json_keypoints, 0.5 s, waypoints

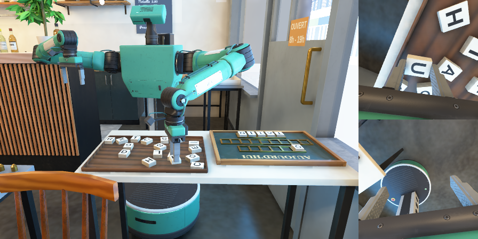R 387 -300 254, 0 0 -100, -18 -98 0, 110. L 667 308 49, 1 0 -100, -86 -50 -1, 43. Base. Camera 1423 530 429, -92 -25 -30, -26 97 -1
{"right": {"points": [387.2, -300.2, 374.2, 399.1, -236.0, 254.4, 375.2, -363.8, 254.1]}, "left": {"points": [666.1, 307.9, 169.4, 640.0, 291.8, 49.2, 694.4, 323.5, 49.7]}, "base": [0.0, 0.0, 0.000]}

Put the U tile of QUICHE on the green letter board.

{"right": {"points": [387.0, -300.3, 374.4, 398.9, -236.0, 254.6, 375.0, -363.8, 254.2]}, "left": {"points": [634.6, 363.6, 196.5, 618.5, 342.6, 76.4, 651.6, 385.2, 76.6]}, "base": [-0.1, 0.0, 0.000]}
